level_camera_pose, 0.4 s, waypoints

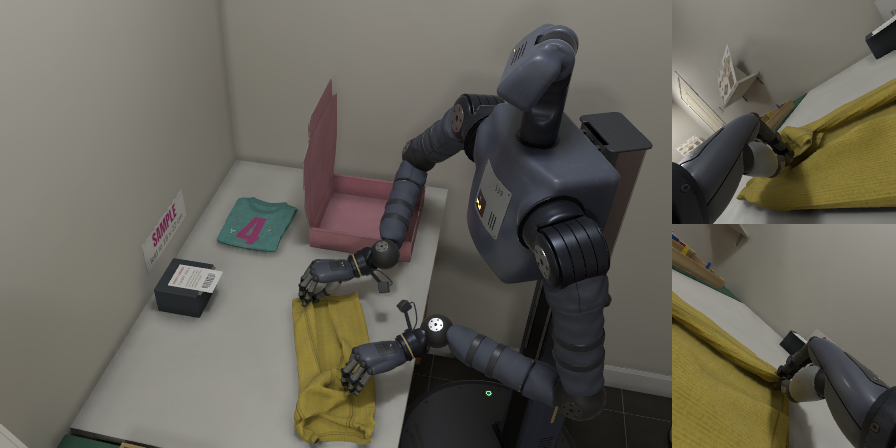R -70 1238 1217, -56 82 -13, -79 -58 -19, 0, tips 16 39 125, 22 51 126, 6 50 126, -13 47 122, -28 49 109. L 27 1229 965, -54 82 -20, 77 57 29, 0, tips 13 -42 124, 21 -48 125, 6 -49 125, -13 -47 121, -27 -49 110. Base. Camera 1264, 0 63 77, 100 0 0
R482810554444582487421442481000t500500500i500500500m500500500r500500500l500500500 L507807491446582480577557529000t500500500i500500500m500500500r500500500l500500500 B500500500

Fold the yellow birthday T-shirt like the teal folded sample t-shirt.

R483810554444582487421442481000t506543475i497475487m499487493l500501500 L508808491446582481577557528000t508460477i497523488m498512494
